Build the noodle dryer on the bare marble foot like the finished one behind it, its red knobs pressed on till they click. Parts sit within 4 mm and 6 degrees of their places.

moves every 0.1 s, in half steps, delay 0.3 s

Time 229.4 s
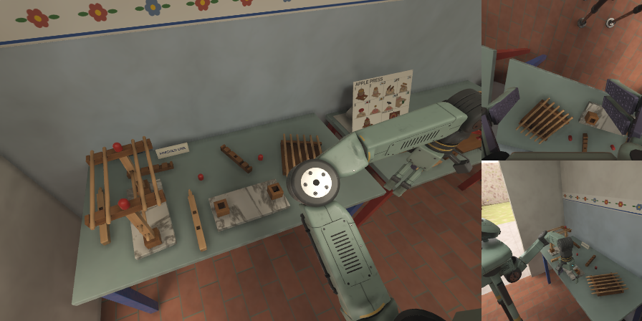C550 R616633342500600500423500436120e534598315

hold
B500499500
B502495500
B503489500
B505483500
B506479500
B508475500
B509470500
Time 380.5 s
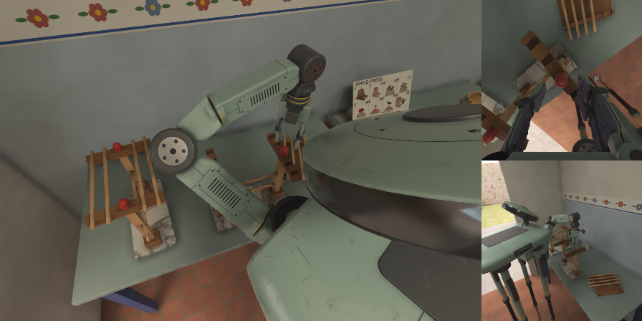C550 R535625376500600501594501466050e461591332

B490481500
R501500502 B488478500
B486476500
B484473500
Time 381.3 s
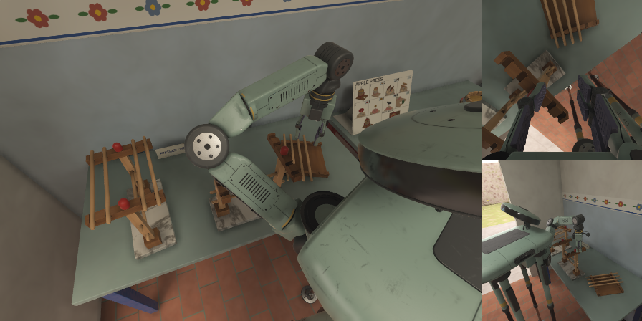C550 R555625380500600501594501465050e481591336

B478461500
B477460500
B476459500
B476458499
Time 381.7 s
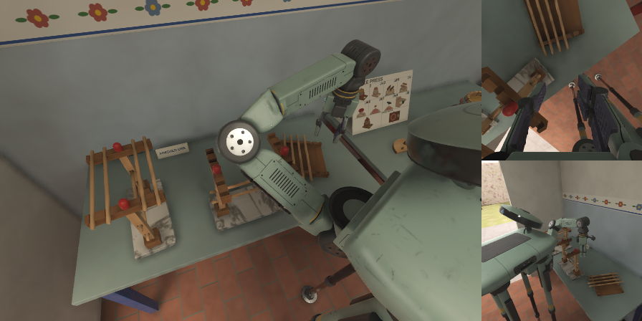C550 R573625384500600501594501465050e499591339

B475455500
B474455500
B473455500
B474456499
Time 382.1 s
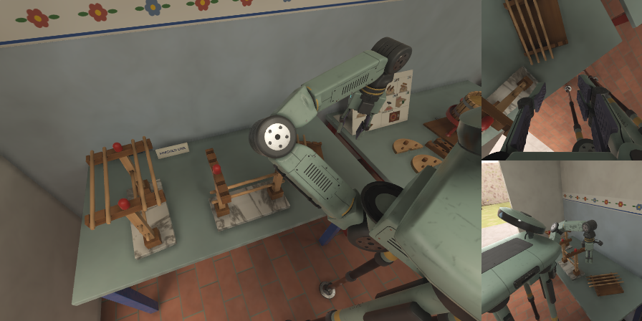C550 R591625387500600501594501465050e515591343

B475455499
B474454500
B474455500
B475457500
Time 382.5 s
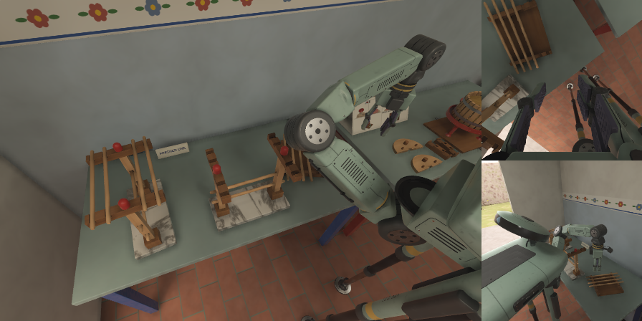C550 R616625392500600501594501465050e542591348

B476458500
B476459500
B477460499
B478462499
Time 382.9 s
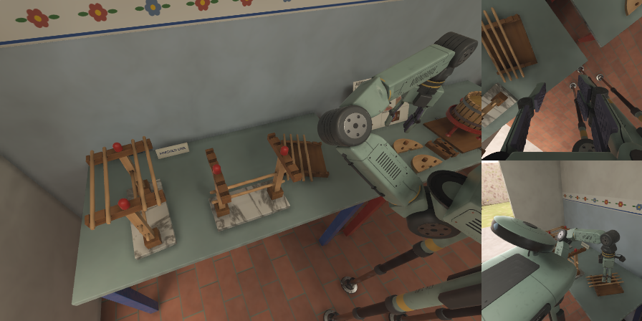C550 R638625396500600501594501465050e564591352

B479464500
B480466500
B482468500
B484471500
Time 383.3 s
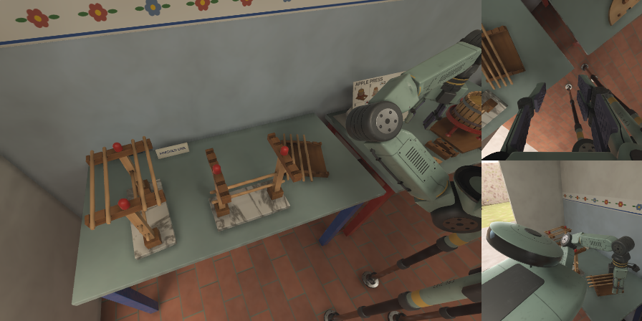C550 R657625400500600501594501465050e583591356

B485473500
B486477500
B488480500
B490483500
